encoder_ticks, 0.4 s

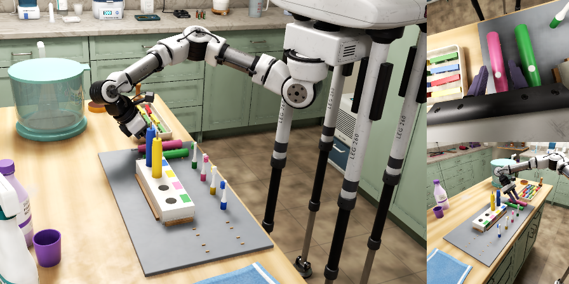R joints 64 105 -107 84 -52 110 -148, 634 -201 41, -62 18 -77, 27 96 0, 41. Torso joints 576. Camera 1312 873 692, -57 -68 -45, -78 62 6
2776,3245,834,2999,1458,3302,366,41,576

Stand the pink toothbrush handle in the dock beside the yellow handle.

2772,3241,815,3001,1453,3283,360,41,576
